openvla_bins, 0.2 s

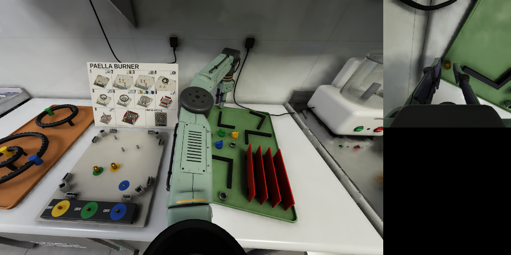R 164 -140 800, -2 68 74, 26 71 -65, 28. Base. Head 3 43. Camera 488, 0 -73 -68

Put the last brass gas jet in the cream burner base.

128 130 131 128 128 128 59 128 128 128 128 128
